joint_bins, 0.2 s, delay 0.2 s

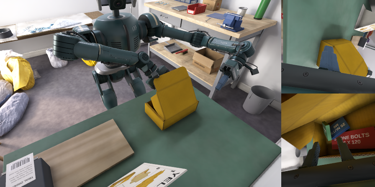R joints 115 22 -116 113 -126 43 -59, 497 36 96, 59 44 -68, 7 -86 -50, 42. L joints 79 39 -60 54 -66 85 -163, 618 221 120, 12 -74 -66, 0 -67 75, 0. Torso joints 280. Base. Camera 890 -380 580, -63 39 -67, 54 84 -1

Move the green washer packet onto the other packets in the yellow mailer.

124 122 122 114 121 117 132 62 128 128 128 128 128 128 128 0 128 128 128 128
